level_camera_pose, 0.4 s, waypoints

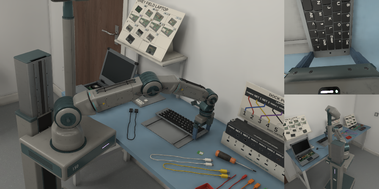R 397 992 1418, -1 100 1, 73 0 69, 108. Base. Camera 1013, 4 48 87, 100 -8 0
R599748604499600501573500569108 B500500500

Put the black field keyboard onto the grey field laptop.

R599738605500600501573499569090 B500500501
